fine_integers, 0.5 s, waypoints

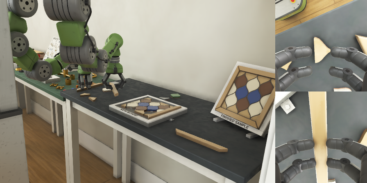R 514 118 60, 0 0 -100, -85 53 0, 17, tips 18 -17 129, 18 15 130, -18 16 130, -18 -17 130. L 431 276 39, -1 1 -100, 41 91 0, 27, tips 19 21 131, 18 -22 131, -18 -22 131, -18 21 131. Base. Camera -346 -955 463, 67 69 -29, 72 -69 3
51428,11808,5979,-15196,27482,49,1665,1804,-1727,12943,1842,1538,12975,-1842,1612,12972,-1842,-1652,13013,43114,27597,3926,-6520,-30669,-62,2729,1868,2134,13101,1842,-2196,13070,-1842,-2187,13054,-1842,2132,13104,0,0,0

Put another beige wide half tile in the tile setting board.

52622,3005,6007,-6294,30733,40,183,1816,-896,12514,1842,135,12161,-1842,152,12188,-1842,-16,12117,43155,27048,3534,-6518,-30692,12,2798,1866,2130,13108,1842,-2170,13059,-1842,-2161,13043,-1842,2071,13108,-12,5,0
